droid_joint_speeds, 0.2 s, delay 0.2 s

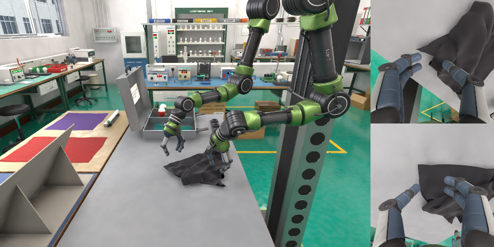R joints -30 10 77 8 -47 167, 519 50 93, 0 0 -100, -77 -64 0, 47, tips 0 -33 146, 12 32 147, -12 32 146. L joints 4 -29 113 35 -60 120, 317 180 93, 0 -1 -100, 70 -71 1, 41, tips 0 30 145, 12 -29 146, -12 -28 147. Torso joints 793. Base. Camera 449 1000 634, 1 -92 -39, -100 -1 -1

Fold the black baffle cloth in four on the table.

[0.00, 0.00, 0.00, 0.00, 0.00, 0.00, 0.62, 0.000, 0.000, 0.000, 0.000, 0.000, 0.000, 0.000, 0.000, 0.000, 0.03, 0.01, -0.01, 0.04, -0.02, -0.03, 0.67, 0.000, 0.000, 0.000, 0.000, 0.000, 0.000, 0.000, 0.000, 0.000, 0.000, 0.000, 0.000, 0.00]
